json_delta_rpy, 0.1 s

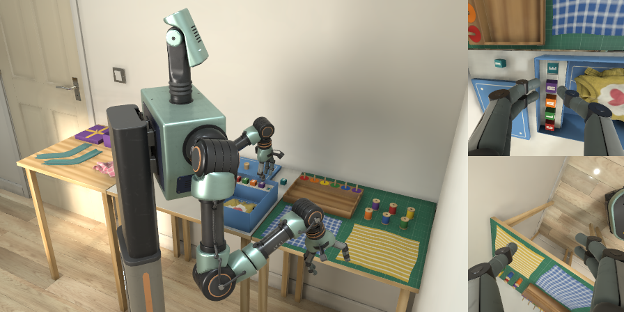R 435 -274 919, 42 1 -91, -85 34 -39, 92, tips 0 -55 146, 12 54 147, -12 54 147. L 485 304 934, 14 13 -98, -77 -61 -19, 26, tips 0 26 145, 12 -17 147, -12 -19 147. Base. Camera -232 -1158 1819, 33 84 -44, 93 -36 0

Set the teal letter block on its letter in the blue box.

{"right": {"position": {"x": -0.6, "y": 1.3, "z": 0.7}}, "left": {"position": {"x": -0.7, "y": 1.3, "z": -0.1}}, "base": {"forward": -5.6, "left": 20.1, "turn_left": -2.7}}
